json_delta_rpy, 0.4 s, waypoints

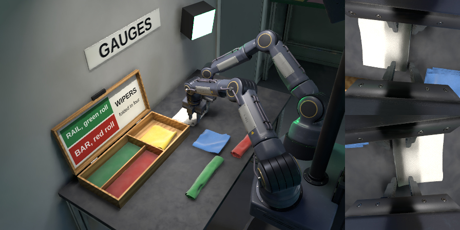R 595 -228 37, 9 12 -99, 100 0 9, 31. L 592 -136 37, 9 -12 -99, -100 -2 -9, 35. Base. Camera -96 942 1068, 48 -63 -62, -82 -56 -7

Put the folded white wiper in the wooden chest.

{"right": {"position": {"x": -0.3, "y": 0.3, "z": -18.9}, "rotation": {"roll": 0.0, "pitch": -0.1, "yaw": 0.0}}, "left": {"position": {"x": 0.0, "y": 0.5, "z": -18.3}, "rotation": {"roll": 0.0, "pitch": 0.0, "yaw": 0.1}}, "base": {"forward": -0.1, "left": 0.2, "turn_left": 0.0}}
